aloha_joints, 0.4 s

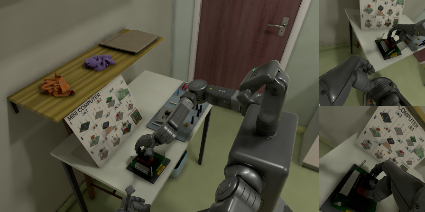R joints 84 14 -94 104 41 -89 96, 470 28 65, 1 0 -100, 100 -6 1, 40, tips 14 18 124, 23 72 125, 6 72 124, -10 43 56, -22 42 51. L joints 36 87 -50 118 118 -47 21, 330 255 95, -42 -66 -63, -90 23 37, 20, tips 15 -29 124, 21 -64 125, 4 -64 125, -12 -65 122, -27 -67 109. Torso joints 250. Base. Camera 43 653 990, 37 -67 -64, -87 -49 0
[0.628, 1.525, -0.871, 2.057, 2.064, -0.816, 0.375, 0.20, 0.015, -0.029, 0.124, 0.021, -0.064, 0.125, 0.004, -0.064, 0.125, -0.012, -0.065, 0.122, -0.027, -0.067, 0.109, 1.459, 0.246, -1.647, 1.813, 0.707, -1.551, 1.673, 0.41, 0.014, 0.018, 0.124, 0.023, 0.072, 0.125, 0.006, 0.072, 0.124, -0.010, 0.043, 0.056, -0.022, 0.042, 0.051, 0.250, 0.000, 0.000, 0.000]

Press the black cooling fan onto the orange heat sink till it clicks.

[0.630, 1.529, -0.869, 2.062, 2.066, -0.816, 0.377, 0.20, 0.015, -0.029, 0.124, 0.021, -0.064, 0.126, 0.004, -0.064, 0.125, -0.012, -0.065, 0.122, -0.027, -0.067, 0.109, 1.477, 0.245, -1.656, 1.820, 0.737, -1.553, 1.677, 0.26, 0.020, 0.061, 0.108, 0.021, 0.051, 0.119, 0.005, 0.052, 0.117, -0.010, 0.043, 0.056, -0.021, 0.041, 0.051, 0.249, 0.000, 0.000, 0.000]
